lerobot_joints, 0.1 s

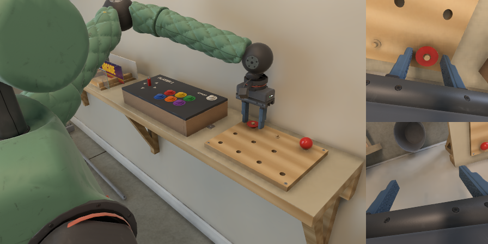R joints 138 57 -111 106 -60 102 -132, 657 -341 320, 0 0 -100, 0 100 0, 110. L joints 117 36 -114 113 107 -75 74, 693 90 36, 0 0 -100, -7 100 0, 51. Torso joints 482. Camera 60 -426 491, 50 72 -49, 80 -60 -7
{"right_j1.pos": 138.3, "right_j2.pos": 56.7, "right_j3.pos": -110.8, "right_j4.pos": 105.9, "right_j5.pos": -60.2, "right_j6.pos": 102.5, "right_j7.pos": -132.2, "right_grip.pos": 100, "left_j1.pos": 117.0, "left_j2.pos": 36.3, "left_j3.pos": -114.1, "left_j4.pos": 113.0, "left_j5.pos": 107.0, "left_j6.pos": -75.2, "left_j7.pos": 74.2, "left_grip.pos": 47, "t1.pos": 482.1}

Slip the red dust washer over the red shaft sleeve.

{"right_j1.pos": 138.2, "right_j2.pos": 56.6, "right_j3.pos": -110.9, "right_j4.pos": 105.9, "right_j5.pos": -60.3, "right_j6.pos": 102.5, "right_j7.pos": -132.2, "right_grip.pos": 100, "left_j1.pos": 117.0, "left_j2.pos": 36.2, "left_j3.pos": -114.1, "left_j4.pos": 112.9, "left_j5.pos": 107.0, "left_j6.pos": -75.3, "left_j7.pos": 74.2, "left_grip.pos": 28, "t1.pos": 482.0}
